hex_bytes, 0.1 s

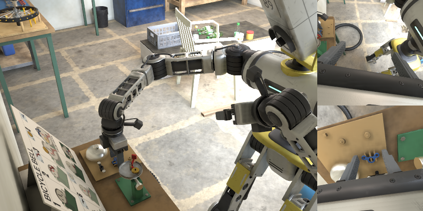R -155 746 783, 0 100 0, 50 0 -86, 54. L 204 453 637, -14 60 79, 98 0 18, 110. Camera 1621, -1 56 83, 100 1 0

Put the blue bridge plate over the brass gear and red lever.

800800800800800800A70800800800800800800000
